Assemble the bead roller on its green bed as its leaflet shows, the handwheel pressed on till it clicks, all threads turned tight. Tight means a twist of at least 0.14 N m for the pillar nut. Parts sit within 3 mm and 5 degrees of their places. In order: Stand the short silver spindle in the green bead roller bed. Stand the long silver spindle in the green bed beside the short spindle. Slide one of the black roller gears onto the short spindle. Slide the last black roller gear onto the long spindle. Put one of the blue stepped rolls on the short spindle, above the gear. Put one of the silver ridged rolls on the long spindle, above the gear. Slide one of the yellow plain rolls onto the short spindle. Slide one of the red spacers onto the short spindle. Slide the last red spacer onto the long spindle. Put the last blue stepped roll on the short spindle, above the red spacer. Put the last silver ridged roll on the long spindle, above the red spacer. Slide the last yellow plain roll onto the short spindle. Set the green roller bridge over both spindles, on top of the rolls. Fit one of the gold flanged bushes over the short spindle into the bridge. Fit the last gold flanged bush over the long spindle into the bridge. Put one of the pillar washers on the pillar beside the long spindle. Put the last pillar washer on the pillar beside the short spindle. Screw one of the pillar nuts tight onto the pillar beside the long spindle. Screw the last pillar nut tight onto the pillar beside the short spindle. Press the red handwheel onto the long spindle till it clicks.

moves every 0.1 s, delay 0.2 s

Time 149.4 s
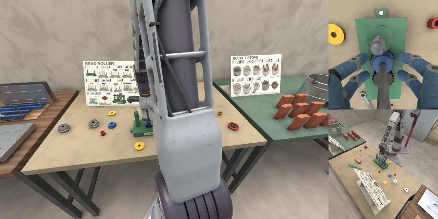C537 R478610380500600500486500599052t518466647i518534646m482534646r482466646e498479318 E444537

R471450503
R456462504
R444477505
R437492505
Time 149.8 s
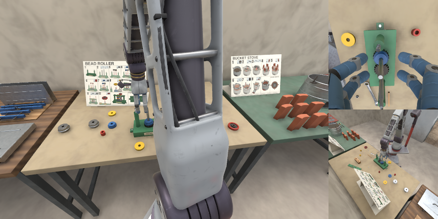C537 R467591381500600501486499599052t518466647i518534646m482534646r482466646e498476309 E444537

R435502506
R435511506
R437517506
R438521505
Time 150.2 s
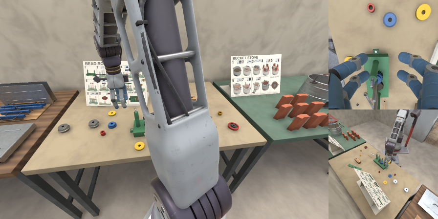C537 R440590384501600500486500599052t518466647i518534646m482534646r482466646e486481316 E444537

R439525505
R441529505
R444532506
R452532505
